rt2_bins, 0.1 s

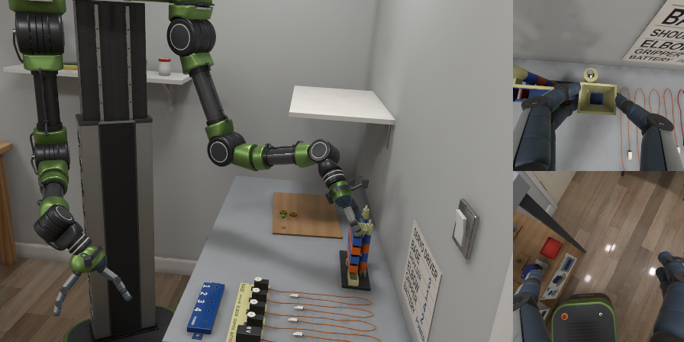R 488 -168 810, 50 0 -87, 0 -100 0, 126, tips 0 -88 137, 12 87 139, -12 87 139. L 620 551 976, 31 43 -85, 83 -55 3, 38, tips 0 27 144, 12 -30 146, -12 -26 146. Base. Camera 1577 -265 1556, -84 42 -33, 43 90 5

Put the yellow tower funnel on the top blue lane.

0 128 128 128 128 128 128 0 128 128 128 128 128 128 128 128 128 128 129 127 128 128 128 175 128 138 130 128 115 131 128 124 129 128 128 128
